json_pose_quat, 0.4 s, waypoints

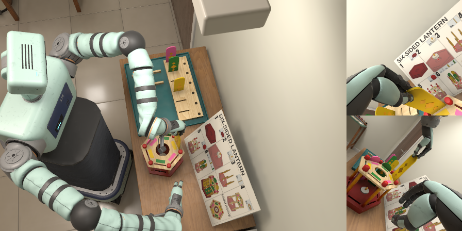R 585 -163 199, -3 32 -95, 7 94 32, 25, tips 13 21 104, 18 58 105, 3 59 105. L 544 39 296, 4 3 -100, -74 -67 -5, 0, tips 12 -33 105, 20 -44 106, 5 -46 105. Base. Camera 601 -368 1439, -7 38 -92, 97 23 2
{"right": {"position": [0.585, -0.163, 0.199], "rotation": [0.019, -0.034, -0.986, -0.164], "gripper": 0.025, "thumb": [0.013, 0.021, 0.104], "index": [0.018, 0.058, 0.105], "middle": [0.003, 0.059, 0.105]}, "left": {"position": [0.544, 0.039, 0.296], "rotation": [0.021, -0.913, 0.407, -0.012], "gripper": 0.000, "thumb": [0.012, -0.033, 0.105], "index": [0.020, -0.044, 0.106], "middle": [0.005, -0.046, 0.105]}, "base": [0.000, 0.000, 0.000]}

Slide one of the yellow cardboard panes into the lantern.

{"right": {"middle": [0.004, 0.059, 0.105]}, "left": {"position": [0.544, 0.041, 0.221], "rotation": [0.020, -0.914, 0.404, -0.018], "thumb": [0.013, -0.043, 0.102], "index": [0.019, -0.039, 0.104], "middle": [0.005, -0.043, 0.104]}}
